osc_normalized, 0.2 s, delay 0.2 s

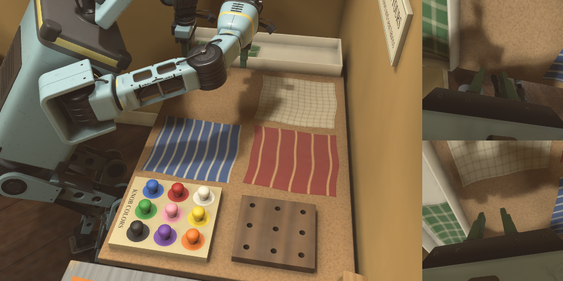R 613 -60 908, -1 0 -100, -47 -88 0, 34. L 443 33 908, 0 0 -100, -48 -88 0, 34. Base. Camera 111 -1259 1730, 23 70 -67, 95 -31 -1

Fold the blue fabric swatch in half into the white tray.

[0.000, 0.000, 0.000, 0.000, 0.000, 0.000, 0.38, 0.000, 0.000, 0.000, 0.000, 0.000, 0.000, 0.38, -0.124, -0.206, 0.000]
